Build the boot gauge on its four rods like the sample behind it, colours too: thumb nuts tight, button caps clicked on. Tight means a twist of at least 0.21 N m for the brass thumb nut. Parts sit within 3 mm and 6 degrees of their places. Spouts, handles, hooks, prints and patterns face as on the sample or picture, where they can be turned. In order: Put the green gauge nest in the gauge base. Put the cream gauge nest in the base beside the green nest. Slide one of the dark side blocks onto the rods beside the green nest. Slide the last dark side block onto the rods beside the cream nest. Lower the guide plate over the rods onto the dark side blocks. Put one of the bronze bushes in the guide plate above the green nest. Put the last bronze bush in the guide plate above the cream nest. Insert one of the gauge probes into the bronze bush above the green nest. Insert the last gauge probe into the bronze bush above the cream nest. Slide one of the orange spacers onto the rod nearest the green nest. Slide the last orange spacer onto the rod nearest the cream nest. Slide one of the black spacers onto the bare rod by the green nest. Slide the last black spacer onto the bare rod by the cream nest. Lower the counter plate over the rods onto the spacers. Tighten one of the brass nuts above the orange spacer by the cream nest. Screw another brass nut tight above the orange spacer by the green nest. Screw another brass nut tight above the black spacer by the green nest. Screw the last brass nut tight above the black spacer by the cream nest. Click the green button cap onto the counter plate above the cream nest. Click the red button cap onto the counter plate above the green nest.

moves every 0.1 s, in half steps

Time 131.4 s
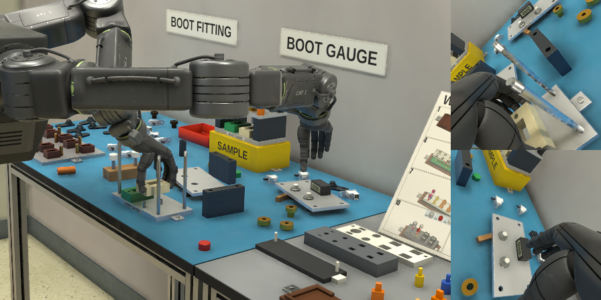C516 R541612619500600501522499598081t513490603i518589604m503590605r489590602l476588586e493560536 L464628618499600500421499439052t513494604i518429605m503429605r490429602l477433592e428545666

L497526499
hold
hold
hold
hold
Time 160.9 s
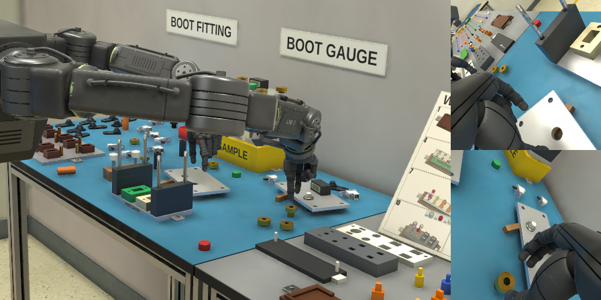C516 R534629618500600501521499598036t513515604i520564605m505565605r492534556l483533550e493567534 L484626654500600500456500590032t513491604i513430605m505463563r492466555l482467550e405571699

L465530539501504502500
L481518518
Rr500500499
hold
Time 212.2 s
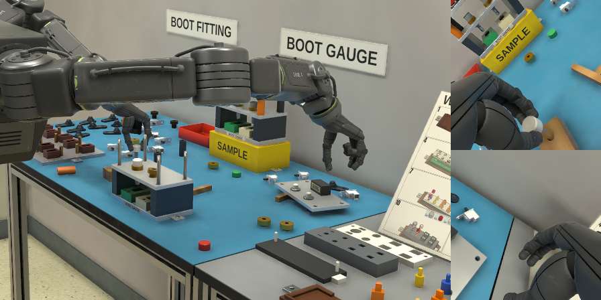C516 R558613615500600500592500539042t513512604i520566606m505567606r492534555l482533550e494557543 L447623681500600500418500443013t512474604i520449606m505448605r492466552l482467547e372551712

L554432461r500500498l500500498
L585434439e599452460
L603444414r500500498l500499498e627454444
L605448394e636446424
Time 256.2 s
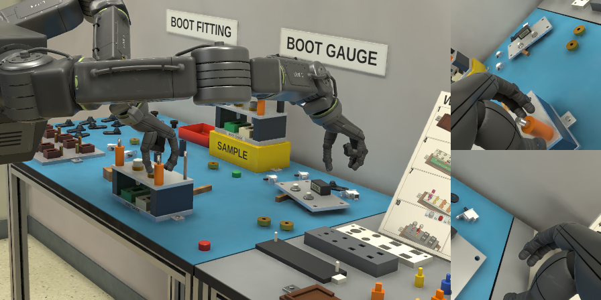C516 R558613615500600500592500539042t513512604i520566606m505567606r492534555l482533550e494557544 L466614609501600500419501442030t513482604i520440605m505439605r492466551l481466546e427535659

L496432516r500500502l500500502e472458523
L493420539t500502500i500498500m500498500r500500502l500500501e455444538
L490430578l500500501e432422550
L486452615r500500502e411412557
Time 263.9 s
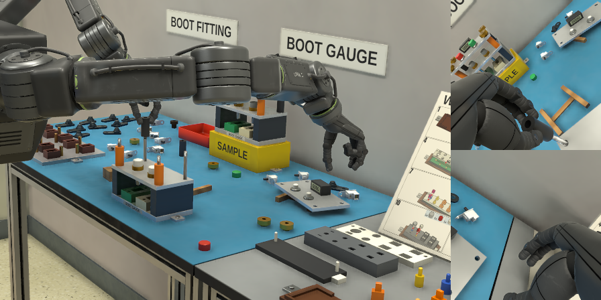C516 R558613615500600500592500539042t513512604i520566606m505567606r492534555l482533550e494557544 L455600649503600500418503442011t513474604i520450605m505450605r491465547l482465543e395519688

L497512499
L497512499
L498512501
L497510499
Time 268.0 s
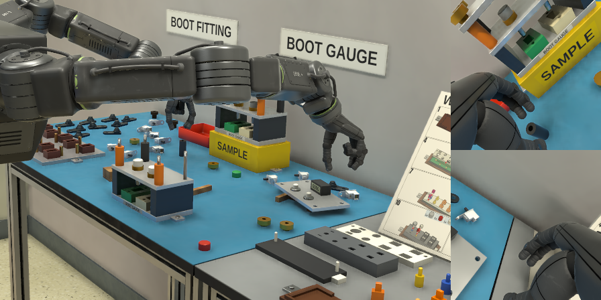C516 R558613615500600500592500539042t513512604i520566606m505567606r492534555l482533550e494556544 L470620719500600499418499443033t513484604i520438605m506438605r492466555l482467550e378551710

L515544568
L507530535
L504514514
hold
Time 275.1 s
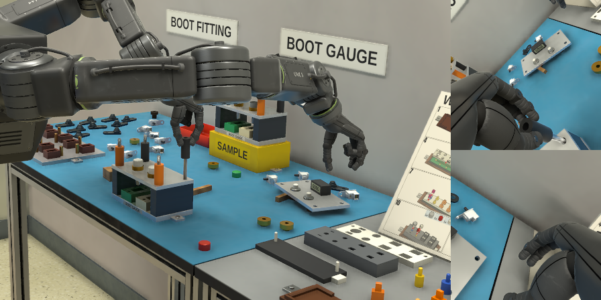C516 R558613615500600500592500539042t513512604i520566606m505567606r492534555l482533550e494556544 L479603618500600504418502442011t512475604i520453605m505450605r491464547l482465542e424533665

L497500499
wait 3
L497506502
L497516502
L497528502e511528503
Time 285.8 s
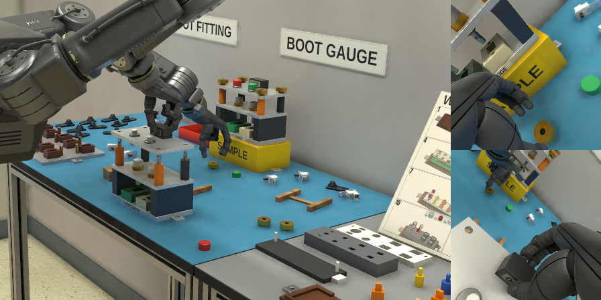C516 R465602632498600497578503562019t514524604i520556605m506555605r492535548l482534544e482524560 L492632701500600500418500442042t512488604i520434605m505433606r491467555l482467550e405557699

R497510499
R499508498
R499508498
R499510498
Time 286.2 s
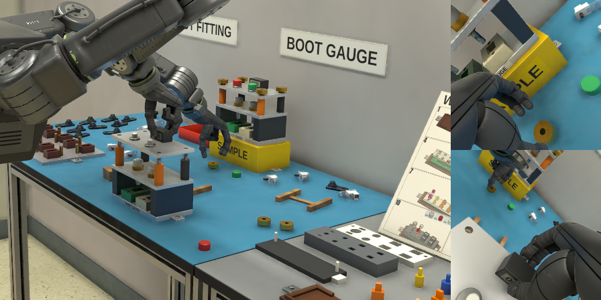C516 R465604632498600497578503562019t514524604i520556605m506555605r492535548l482534544e482525560 L492632701500600500418500442042t512488604i520434605m505433606r491467555l482467550e405557699

R497510499
R497510499
R496508498
R498508497
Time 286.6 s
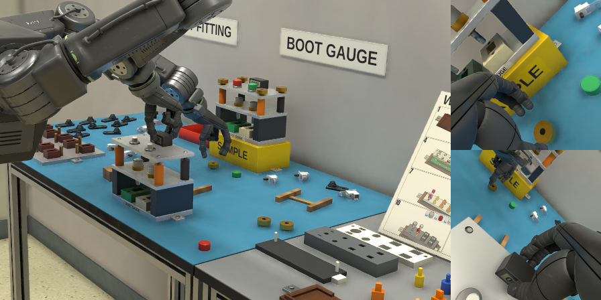C516 R465606632498600497578503562019t514524604i520556605m506555605r492535548l482534544e483526562 L492632701500600500418500442042t512488604i520434605m505433606r491467555l482467550e405557699

hold
hold
hold
R497498499 L497500499
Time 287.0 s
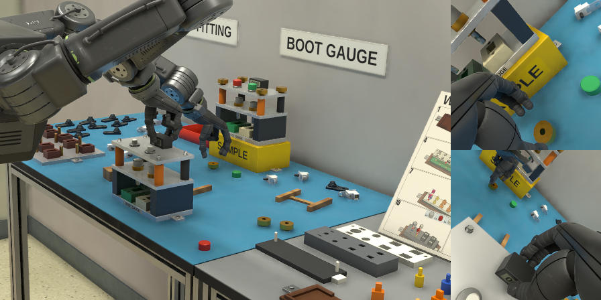C516 R465607632498600497578503562019t514524604i520556605m506555605r492535548l482534544e483527562 L492632701500600500418500442042t512488604i520434605m505433606r491467555l482467550e405557699

R497500499t501526489i498486496m499486494r500501499l500501499 L497510499499502498500
R497504499t500519493i499490497m499490496 L497520499
R499506498t500507498i500497499m500497499r499500500l500500501 L497530499
Rt501500500i500501500m500501500r500499501l500499501 L499534498t500496500i500503500m500503500
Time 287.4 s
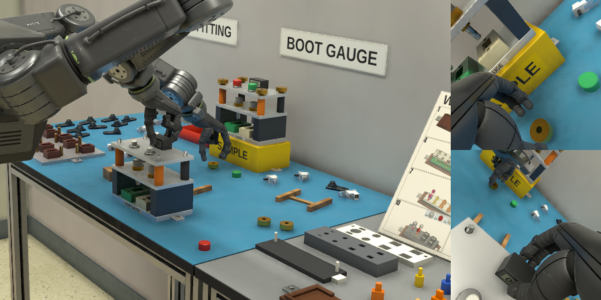C516 R465608632498600497578503562020t513523604i520556605m505555605r492535547l482535543e484527562 L492635701500600500418500443042t512488604i520434605m505433606r491467555l482467550e405559699

R499502498t500499500 L499530498t500494500i500505500m500506500
Rt500499500i500502500m500502500 L499522498i500505500
Rt500499500i500502500m500502500 Lt500496500i500505500m500506500
Rt500494500i500506500m500506500r500500501l501500501 Lt500496500i500505500m500506500
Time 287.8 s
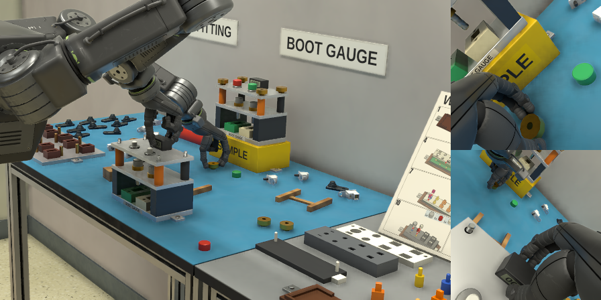C516 R465608632498600497578503562024t514521605i520558605m505557605r492534548l482534544e484527562 L492639701500600500418500443031t513483604i520439605m505439606r491467555l482467550e406561699

Rt499493500i500506500m500506500r500500503l500500502 Li500505500m500506500
R499496498t499495500m500504500l500499502 Lt500496500i500505500m500506499
R499480498r500499505 Lt500501500i500505500m500501499
R501462497l501498503 Li500503500
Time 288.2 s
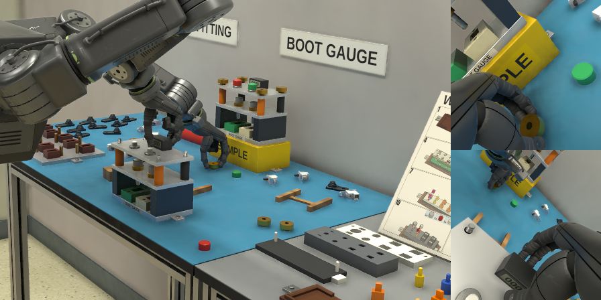C516 R465607632498600497578504562036t513515605i520564605m505563605r492534551l482533546e484527562 L492640701500600500418500443024t513481605i520445605m505444605r491467555l482467550e406562699

R517444490r500500504e490474459 Lt501492499m500504499
R542438480t500498500i500502500m500503500r500500502e494476434 Lt501484496i499504498m500507498r500500498l500500498
R577452466t500497500i500503500l500500501e503496410 L497496499t501488498i499503499m500505499l501500498
R607472453502500499500e513520395 L499492498t501488497i499505498m500506498r500500497
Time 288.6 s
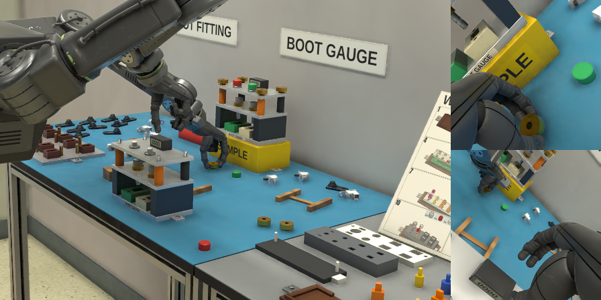C516 R471599630498600497578504562040t513513605i520565605m505565605r492533555l482532548e483523553 L492640701500600500418500443021t513479604i520445605m505445605r491467554l482467548e406562699

R625492445502498499500e517538390 L499480498t501488497l501500498
R630504442l500501501e516550398 L500466493m500507497r500500498
R632512441501498497500e518568404 L506448471502502499500r500500498l500500498e505466492
R630518442e515576415 L512434446502504499500r500500498l500500498e512458486
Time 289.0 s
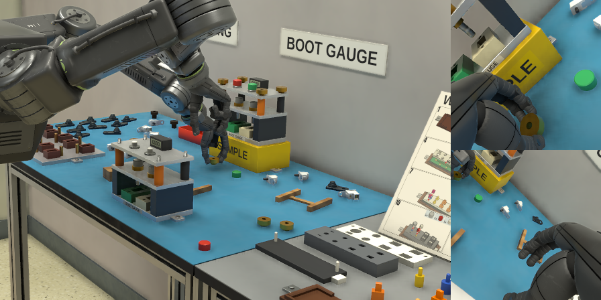C516 R492598621498600498577503563042t513512605i520567605m505566605r492533555l482533549e485531535 L493635700500600500418500443021t513479604i520445605m505445605r492467551l482467546e405559699

R630524442502498496500l500500501e513582423 L521428413500510500500e523454475
R630530442e507572438 L525426388500514500500t500487497r500499498l500499498e530458468
R630534442e504558451 L523430370500518500500t501485496i499506498m500508497e533458462
R627536444 L518434364500520500500t501484495i498507498m499509497r500499498e534460459
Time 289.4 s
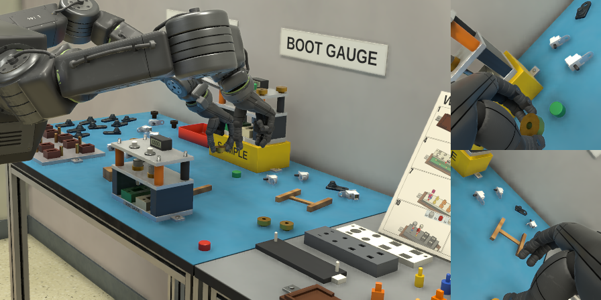C516 R514603611499600499577502564042t513512605i520567605m505566605r492533555l482533550e487543523 L497624683501600500414501449021t513479604i520445605m505445605r492466549l482466544e409551694

R622538447502498496500e505550476 L509436362498522501500t501483495i498508498l500499499e531462458
R612540453e506548487 L499440361498522501500r500499499e529464459
R587538463 L488442361498524501500i499508498m500509496e525462460
R559534474 L476446361500524500500
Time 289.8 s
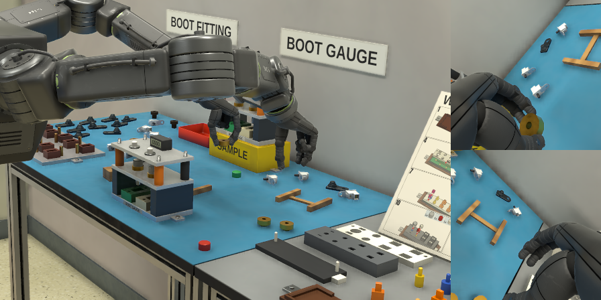C516 R533610603499600500576501565042t513512605i520567605m505566605r492533555l482533550e487551519 L498614660500600500408500460021t513479604i520445605m504445605r492465548l482465543e414544688

R530520487 L463450362500524500500
R510510497 L449452365500524500500
L435456369498526501500t500483495r500499499e507460468
L425460372498526501500e506460466
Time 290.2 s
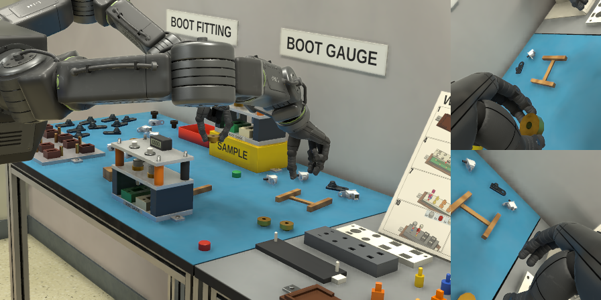C516 R537613601500600500576500565042t513512605i520567605m505566605r492533555l482533550e488552520 L491606637501600500404501473021t513479604i520445605m504445605r492465547l482465543e416538682

L413464380498524501500e502460468
L404472385498522501500e503466470
L399484392498520501500e505472469
L402496405498518501500e509478467
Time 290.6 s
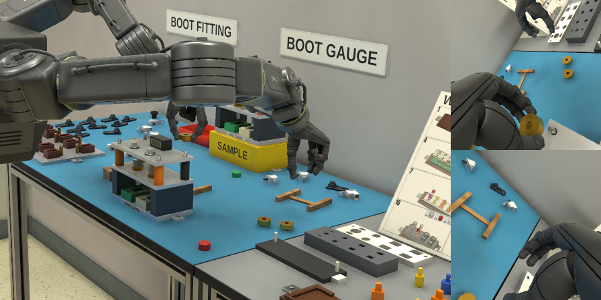C516 R537613601500600500576500565042t513512605i520567605m505566605r492533555l482533550e488552520 L478601620501600500401501484021t513479604i520445605m505445605r492464547l482465543e416531677

L423514429
L448524454500508500500
L473522479
L486514492
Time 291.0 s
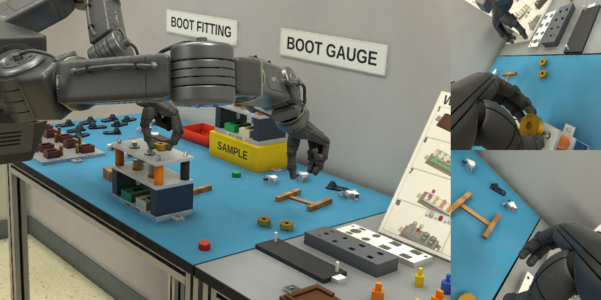C516 R537613601500600500576500565042t513512605i520567605m505566605r492533555l482533550e488552520 L466604608501600500400501491021t513479604i520445605m505445605r492464547l482465543e419530672

L495504499498500501500
hold
hold
hold
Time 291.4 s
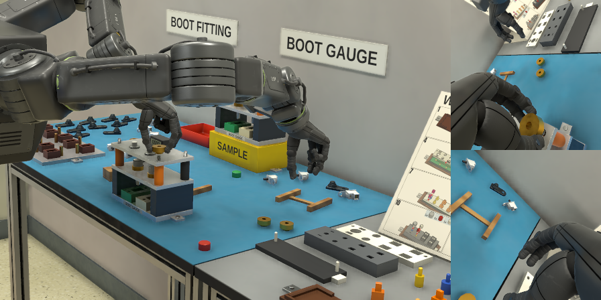C516 R537613601500600500576500565042t513512605i520567605m505566605r492533555l482533550e488552520 L466604608500600500400500492021t513479604i520445605m505445605r492464547l482465543e419531672

hold
L498500504
R497498502
hold
L497498502
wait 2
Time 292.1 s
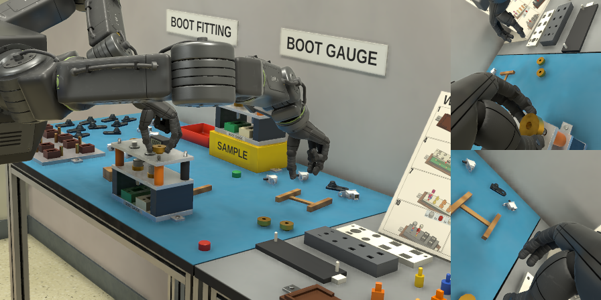C516 R537613602500600500576500565042t513512605i520567605m505566605r492533555l482533550e488552520 L466604608500600499400500492021t513479604i520445605m505445605r492464547l482465543e419531673

L496500500
L496502500
L496506500
L497506499
L497508499
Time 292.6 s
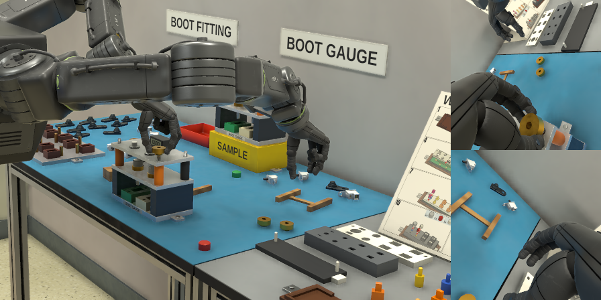C516 R537613602500600500576500565042t513512605i520567605m505566605r492533555l482533550e488552520 L466605608500600499400500491021t513479604i520445605m505445605r492464547l482465543e419531673

L497508499
L498510501t500484495m500510496
L497510502
hold
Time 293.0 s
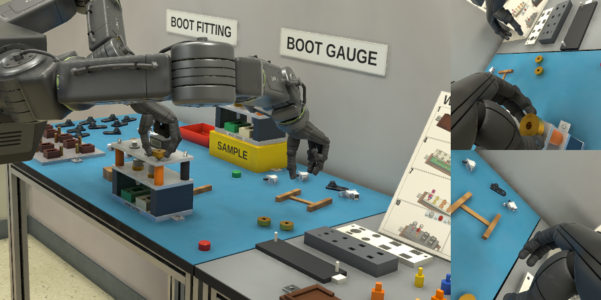C516 R537613602500600500576500565042t513512605i520567605m505566605r492533555l482533550e488552520 L466607608500600500400500491021t512479604i520445605m505445605r492464547l482465543e420532672

L496504500
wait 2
Lt500488497i499506498m500507497
Lt500496499i500502499m500503499
L496498500502500499500t500501500i500499500m500499500
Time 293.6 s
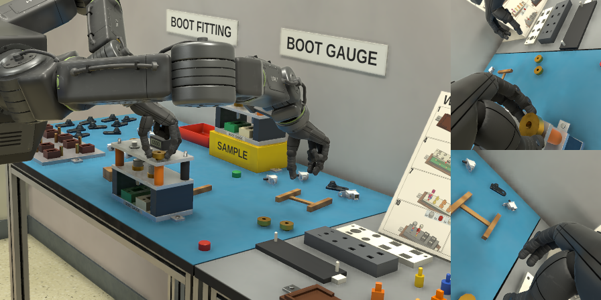C516 R537613602500600500576500565042t513512605i520567605m505566605r492533555l482533550e488552520 L466608608500600500400500491022t513479604i520444605m505445605r492464547l482465543e420533672

Lt500501500i500499500m500499500
Lt500502500i500498500m500498500
L499500503t500502500i500498500m500498500
L512500516t500505500i500495500m500495500r500501501l500500501
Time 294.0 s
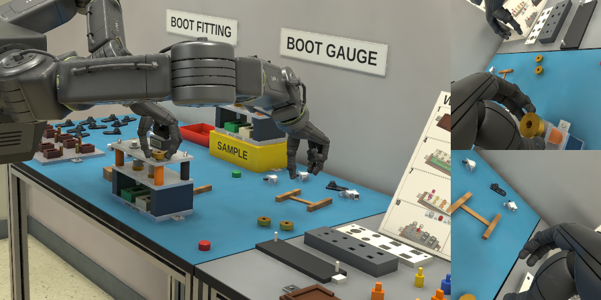C516 R537613602500600500576500565042t513512605i520567605m505566605r492533555l482533550e488552520 L466608608501600500400501492027t513481604i520441605m505442605r492464547l482465543e420532672

L525500527t500503500m500495500r500502503l500501503
L539500526r500501505
L546500515t500498500m501499500l501501504
R498498501 L545500494500500500500r500500502l500500503e515506482
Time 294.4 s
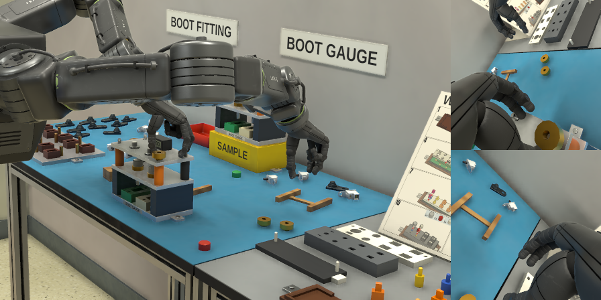C516 R537613602500600500576500565042t513512605i520567605m505566605r492533555l482533550e488552520 L472608612500600500400500492040t509491604i520438605m505438605r492466552l482466547e419534674

L539500475t503491500r500500502
L517500462t507490500
L493500457t509492500r500500502l500500501e518512475
L469498467t511497501r500501503l501501502e510510489
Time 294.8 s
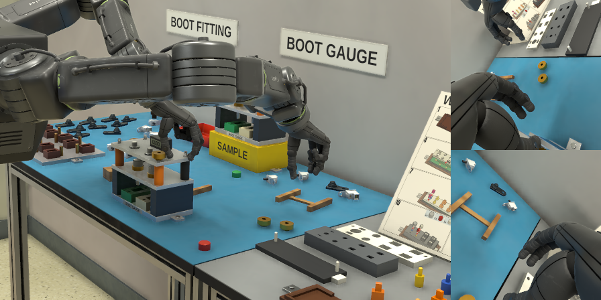C516 R538613602500600500576500565042t513512605i520567605m505566605r492533555l482533550e488552520 L475608607500600500400500492026t511476603i520438605m506438605r492466554l482466549e422535670

L451500485t508502501
L448500507t505507501
R495498503500500500500 L455502526t501510502
R497498502 L476502538t496512502e483512538
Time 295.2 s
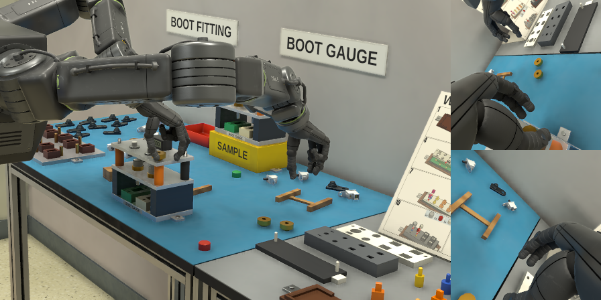C516 R537613601500600500576500565042t513512605i520567605m505566605r492533555l482533550e488552520 L468608607500600500400500492030t523480604i520438605m506438605r492467556l482467550e422535671

L501500541t494510501e486518536
L525500531t490505500e494518522
L540500516t492500500
L543500493t491494500
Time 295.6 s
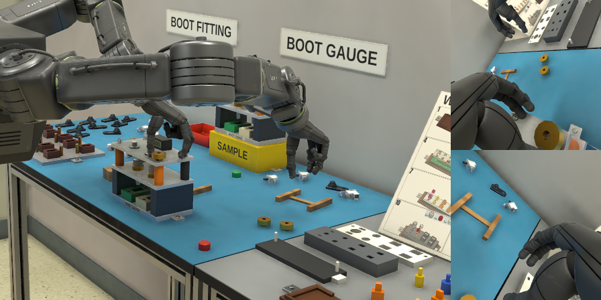C516 R537613602500600500576500565042t513512605i520567605m505566605r492533555l482533550e488552520 L472608612500600500400500492046t512497605i520438605m506438605r492467556l482467550e420537676

L537500476t495488500
L517500462t501485500
L496500458t508485500
L471500466t512490500
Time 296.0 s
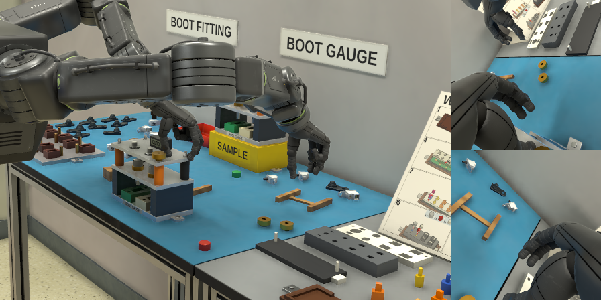C516 R538613602500600500576500565042t513512605i520567605m505566605r492533555l482533550e488552520 L475608607500600500400500492026t503476602i520438605m506438605r492467556l482467550e423538672

L454500481t513498501
L446502504t512506502
L453502523t508513503e483494526
L474504539t501519504e481494530
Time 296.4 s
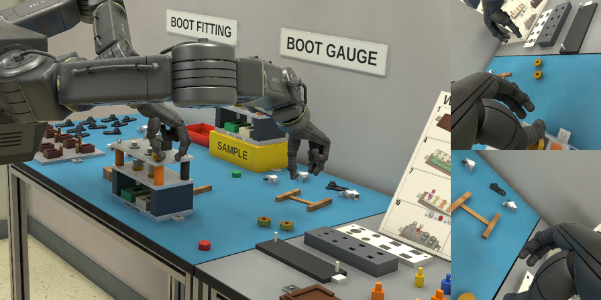C516 R537613601500600500576500565042t513512605i520567605m505566605r492533555l482533550e488552520 L469608607501600500400501492020t525470601i520438605m506438605r492467556l482467550e422537673

L496502544t496522504
L521502536t491519502
L539502519t490508500
L544502495t490499500
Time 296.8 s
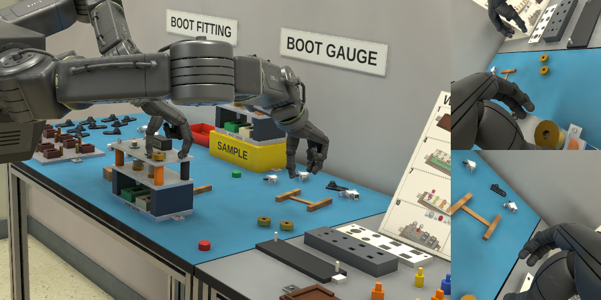C516 R537612602500600500576500565042t513512605i520567605m505566605r492533555l482533550e488552520 L471608612500600500400500492050t518500604i520438605m506438605r492467556l482467550e420537676

L539500475t491491500
L526500454t494485500
L509500444t503482500
L475500450t512482501e517508474
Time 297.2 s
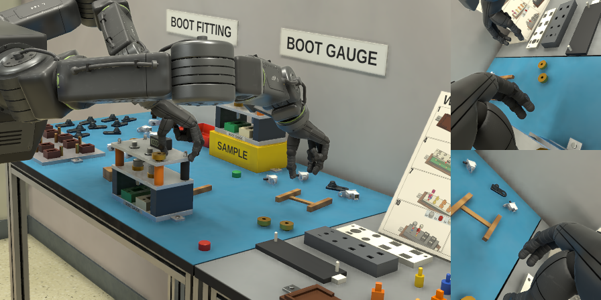C516 R537613602500600500576500565042t513512605i520567605m505566605r492533555l482533550e488552520 L476608607500600500400500492033t495483601i520438605m506438605r492467556l482467550e423539671

L444500468t516488502
L433500500t515499502
L438500529t512507503
L459500536t507512503
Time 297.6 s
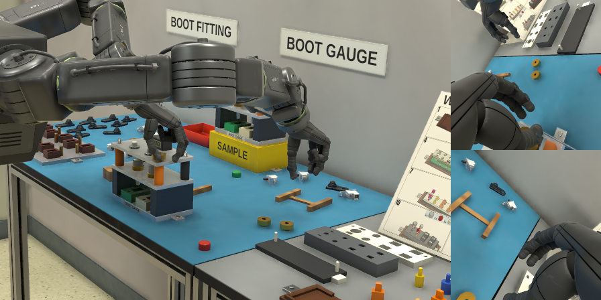C516 R537613601500600500576500565042t513512605i520567605m505566605r492533555l482533550e488552519 L467608606501600500400501492019t520470602i520438605m506438605r492467556l482467550e423539672

Lt502515503
Lt497514502
Lt495506501
Lt494501500
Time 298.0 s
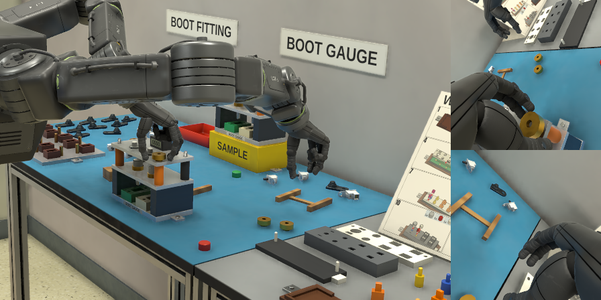C516 R537613602500600500576500565042t513512605i520567605m505566605r492533555l482533550e488552520 L466608608500600500400500492035t518486605i520438605m506438605r492467556l482467550e421539675

Lt495498500
hold
Lt499496500i499503500m500503500
Lt499494500i499505500m500505500
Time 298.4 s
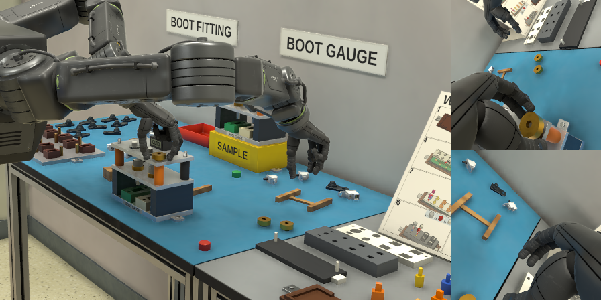C516 R537613602500600500576500565042t513512605i520567605m505566605r492533555l482533550e488552520 L466608608500600500400500492031t513483605i520439605m506439605r492467556l482467550e421539675

L498498501t499494500m500505500
Lt500495500i500505500m500505500
Lt500499500i500505500m500505500
Lt500497499i500501500m500501500
Lt501486496i499505498m499505497r500499499l500500499
Lt502475491i499510496m499510495r500500497l500500498
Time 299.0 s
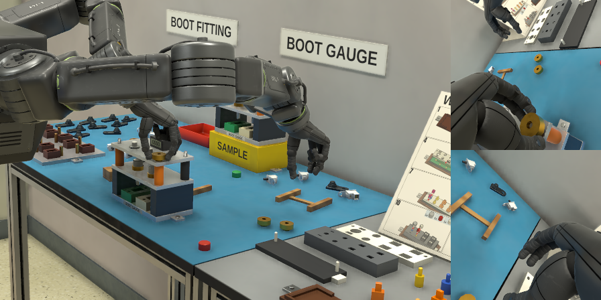C516 R537613602500600500576500565042t513512605i520567605m505566605r492533555l482533550e488552520 L466608608500600500400500492023t513479605i520443605m505444605r492466556l482467550e421538675

L497498502500504500500t503469488i498514496m499514494
L498498501498532501500l501500498
L498498501498564501500i498514496r500500498l501500498e473508544
L498500501500588500500r500500498
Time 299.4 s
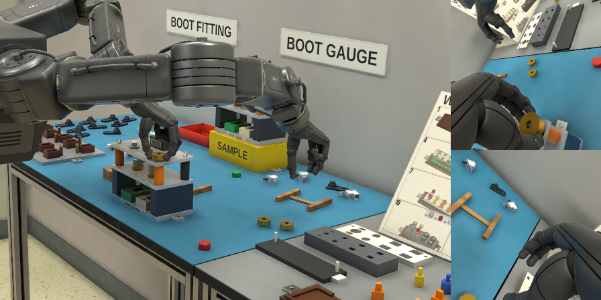C516 R537613602500600500576500565042t513512605i520567605m505566605r492533555l482533550e488552520 L466608608499600500400499506020t513477604i519443605m504445605r492467553l483467547e419539678

L498500501499598498500m500512495r500500498l500500498
L497498499499602498500
L497498499499598498500t497472488r500500498l500500498
L499498498498570497500i498516494r500500498e487502517
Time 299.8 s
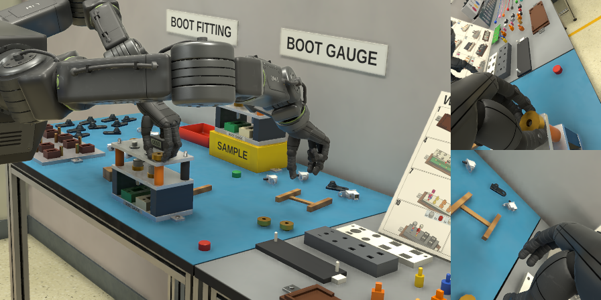C516 R537613602500600500576500565042t513512605i520567605m505566605r492533555l482533550e488552520 L466609609499600500415499552018t518476604i519443605m503446604r492467551l482467546e414541686

L499498498498540497500t494474488l500499498
hold
L496498498t491473489r499499499
hold
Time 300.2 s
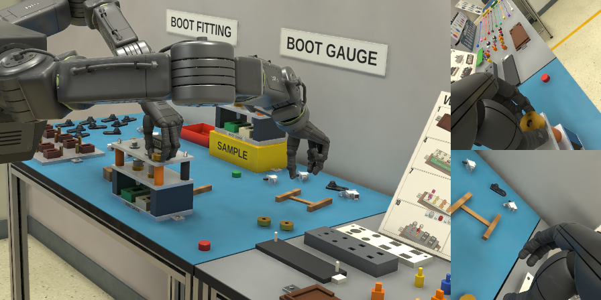C516 R537613602500600500576500565042t513512605i520567605m505566605r492533555l482533550e488552520 L466609609500600499430501571018t519476604i519443605m503447604r492467549l482466544e413540686

Lt490473488i499515495m502510496l500499499
L496498500500508500500
L496498500500522500500t489472488r500499499
L496498500500534500500
